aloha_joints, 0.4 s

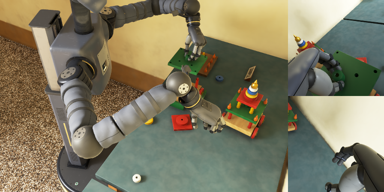R joints 111 66 -84 99 -98 82 -147, 559 -351 328, 0 0 -100, 100 0 0, 48, tips 15 16 124, 23 78 125, 6 79 125, -10 40 66, -21 39 59. L joints 79 48 -58 105 102 -73 10, 492 105 266, -21 -24 -95, -62 78 -6, 19, tips 14 -29 124, 23 -63 125, 5 -63 125, -10 -43 56, -22 -42 51. Torso joints 643. Base. Camera 447 -990 1101, -10 69 -71, 99 15 0
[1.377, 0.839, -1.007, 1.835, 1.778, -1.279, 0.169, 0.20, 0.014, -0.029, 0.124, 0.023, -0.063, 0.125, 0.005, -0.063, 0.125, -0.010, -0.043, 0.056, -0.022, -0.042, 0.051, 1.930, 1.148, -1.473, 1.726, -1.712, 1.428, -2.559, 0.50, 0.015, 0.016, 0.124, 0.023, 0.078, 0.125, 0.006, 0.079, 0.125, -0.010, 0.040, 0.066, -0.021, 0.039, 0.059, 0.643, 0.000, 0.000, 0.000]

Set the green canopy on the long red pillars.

[1.320, 0.853, -1.019, 1.855, 1.746, -1.236, 0.147, 0.05, 0.016, -0.054, 0.115, 0.022, -0.051, 0.121, 0.005, -0.050, 0.120, -0.010, -0.044, 0.055, -0.021, -0.042, 0.051, 1.930, 1.147, -1.473, 1.726, -1.713, 1.429, -2.558, 0.50, 0.015, 0.016, 0.124, 0.023, 0.078, 0.125, 0.006, 0.078, 0.125, -0.010, 0.041, 0.066, -0.021, 0.039, 0.059, 0.644, 0.000, 0.000, 0.000]
